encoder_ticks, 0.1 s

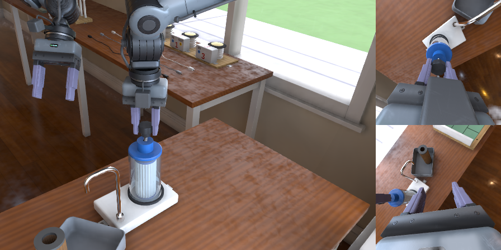R joints 57 66 -114 128 0 -60 -80, 370 -249 1103, 58 0 -82, -1 -100 0, 66. L joints 64 3 -102 78 -72 -23 165, 383 -32 1038, 1 1 -100, 1 -100 -1, 34. Torso joints 727. Base. Camera 1053 73 1470, -85 -1 -53, -5 100 6
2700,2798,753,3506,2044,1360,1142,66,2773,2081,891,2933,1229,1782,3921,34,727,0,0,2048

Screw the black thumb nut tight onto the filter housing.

2700,2798,753,3506,2044,1360,1142,66,2771,2075,893,2919,1226,1791,3920,1,727,0,0,2048
